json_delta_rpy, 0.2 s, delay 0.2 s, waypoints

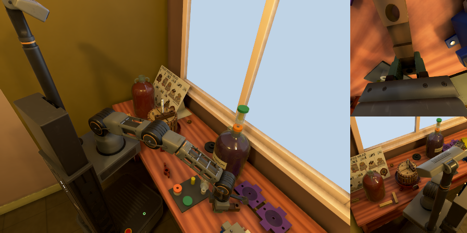R 154 -620 35, 0 0 -100, -81 -59 0, 28. Base. Camera -303 -705 874, 64 47 -61, 60 -80 2

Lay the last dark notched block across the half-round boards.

{"arm": {"position": {"x": -9.9, "y": 31.4, "z": 96.8}, "rotation": {"roll": 0.1, "pitch": -0.2, "yaw": 0.5}, "grip": 0.00}, "base": {"forward": 0.2, "left": 0.0, "turn_left": -0.1}}
